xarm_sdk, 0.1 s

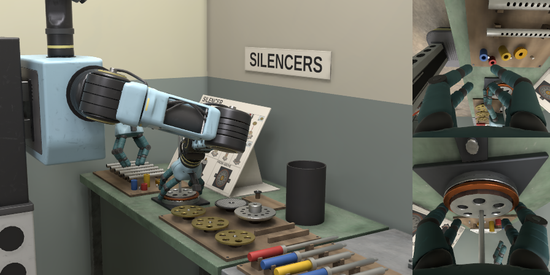R 424 128 30, 6 63 -77, -100 9 0, 108, tips 18 -62 131, 19 62 131, -19 47 135, -19 -47 135. L 346 282 90, 0 -27 -96, 100 0 0, 29, tips 19 23 131, 19 -23 131, -19 -23 131, -19 22 131. Base. Camera -359 -1374 502, 50 85 -18, 86 -51 0
right.set_servo_cartesian([424.1, 127.6, 29.9, 179.8, 39.6, -95.3])
right.set_gripper_position(821)
right.move_thumb(18.3, -61.9, 131.2)
right.move_index(18.6, 62.2, 131.2)
right.move_middle(-18.6, 47.3, 134.9)
right.move_ring(-18.6, -47.3, 134.9)
left.set_servo_cartesian([345.7, 282.1, 90.5, -179.7, 15.7, 90.1])
left.set_gripper_position(224)
left.move_thumb(18.6, 23.0, 131.3)
left.move_index(18.6, -22.6, 130.8)
left.move_middle(-18.6, -22.6, 130.8)
left.move_ring(-18.6, 22.2, 130.8)
base.move(0.0, 0.0, 0.0)

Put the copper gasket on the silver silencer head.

right.set_servo_cartesian([424.2, 127.5, 29.4, 179.8, 39.6, -95.3])
right.set_gripper_position(707)
right.move_thumb(18.5, -52.7, 133.5)
right.move_index(17.6, 46.9, 134.3)
right.move_middle(-18.6, 46.9, 134.9)
right.move_ring(-18.6, -46.9, 134.9)
left.set_servo_cartesian([350.9, 272.7, 92.4, -179.6, 15.8, 90.0])
left.set_gripper_position(221)
left.move_index(18.6, -22.8, 130.7)
left.move_middle(-18.6, -22.8, 130.7)
left.move_ring(-18.6, 22.3, 130.6)
